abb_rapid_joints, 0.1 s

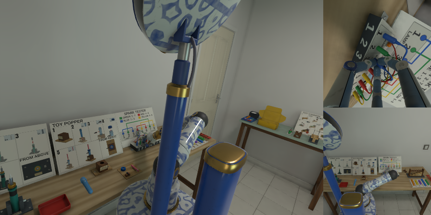R joints 83 63 53 103 -37 1 -25, 581 -321 60, 77 3 -63, 63 -4 77, 7, tips 0 -10 143, 12 3 144, -10 6 144. Torso joints 517. Base. Camera -317 469 711, 66 -69 -29, -69 -71 13
MoveAbsJ [83.2,63.0,52.8,103.0,-37.3,0.7,-24.8], vmax, fine, tool0;
g_MoveTo 6.9;
Set_thumb [0.0,-10.5,143.2];
Set_index [11.6,3.5,144.0];
Set_middle [-10.2,5.9,144.0];
Set_torso [516.6];
Set_base [0.0,0.0,0.0];

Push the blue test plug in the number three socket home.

MoveAbsJ [76.8,58.1,49.2,98.4,-34.0,10.1,-21.1], vmax, fine, tool0;
g_MoveTo 15.4;
Set_thumb [0.0,-16.5,147.1];
Set_index [15.2,9.3,147.0];
Set_middle [-14.8,8.7,147.1];
